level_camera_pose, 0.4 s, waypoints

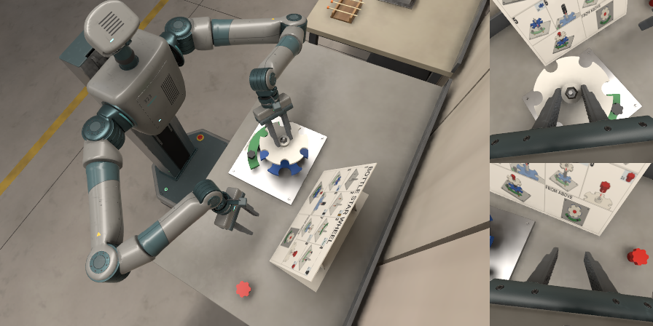R -104 1085 244, 41 90 -14, -33 0 -94, 58. L 22 1033 542, 23 89 -38, -86 1 -51, 44. Base. Camera 1204, -11 91 40, 99 12 0
R474771311541590486467500406058 L506758385523589462414501449044 B500500500

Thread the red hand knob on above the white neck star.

R474771311541590487468500405058 L506759385523589461414500450062
